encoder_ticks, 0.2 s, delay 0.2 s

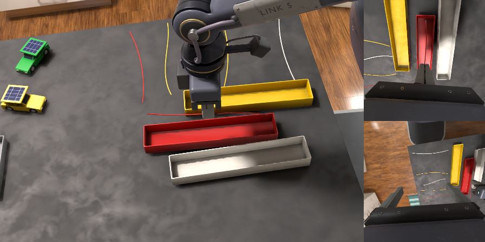R joints -31 25 3 72 -18 94 35, 441 -60 284, 0 0 -100, 0 100 0, 110. L joints -3 34 2 84 -23 66 12, 527 215 85, 0 0 -100, 5 100 0, 1. Torso joints 441. Camera 531 713 739, 5 -59 -81, -100 3 -9
1696,2333,2085,2870,1844,3119,2442,110,2011,2440,2067,2999,1783,2794,2188,1,441

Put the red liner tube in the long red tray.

1696,2333,2085,2870,1844,3119,2442,110,2025,2481,2055,3029,1772,2720,2197,3,441
